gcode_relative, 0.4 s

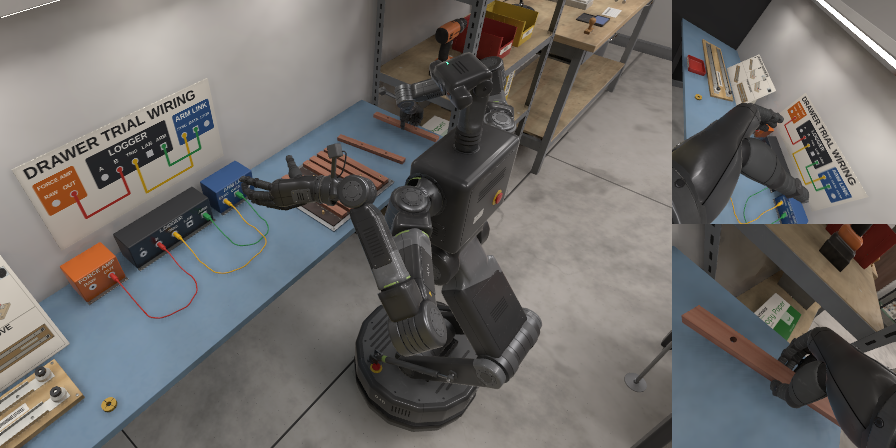R 480 -458 871, 7 1 -100, 15 -99 0, 22, tips 16 29 124, 20 66 125, 4 65 125, -12 64 122, -27 62 109. L 256 455 1309, 96 -23 -14, -22 -97 9, 96, tips 15 12 123, 21 -106 124, 4 -106 125, -13 -107 122, -28 -104 102. Base. Camera -418 984 1994, 47 -52 -71, -75 -66 0

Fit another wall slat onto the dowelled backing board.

T1 G91 G1 X0.7 Y5.4 Z4.0 A0.0 B0.0 C1.7 S7.0
